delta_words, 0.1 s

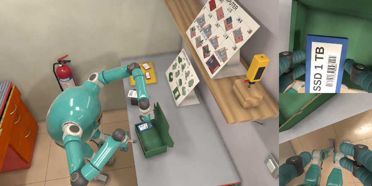R -148 1237 725, 7 94 34, -19 35 -92, 39, tips 0 -29 145, 12 28 146, -12 28 147. L -16 1278 885, 4 100 2, 42 0 -91, 51, tips 0 34 145, 12 -34 147, -12 -35 147. Base. Camera 1404, -4 73 68, 100 5 0

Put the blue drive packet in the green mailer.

R right 0 tipaway 0 open 1t500499500i500500500m500500500 L right 23 down 7 near 53 cw 6 tipright 1 close 15t500491499i500510498m500506499 B500500500
